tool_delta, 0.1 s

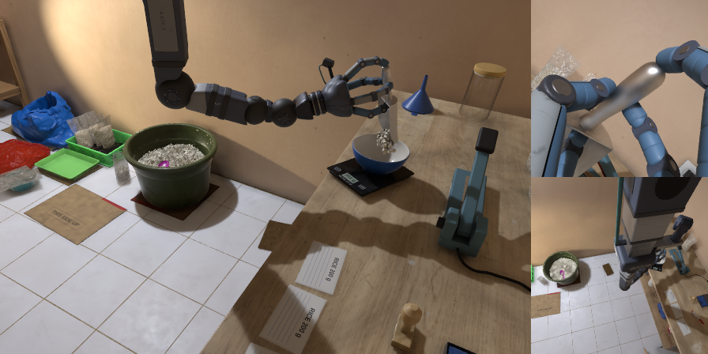R 300 346 898, 95 -33 2, 3 0 -100, 13, tips 0 -15 146, 50 0 146, 0 14 146, -50 0 146. Base. Camera 1410, 2 57 82, 100 -4 0

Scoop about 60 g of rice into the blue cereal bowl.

R501500480500514500488t503521487i461501488m500469478r532501491 B500500500
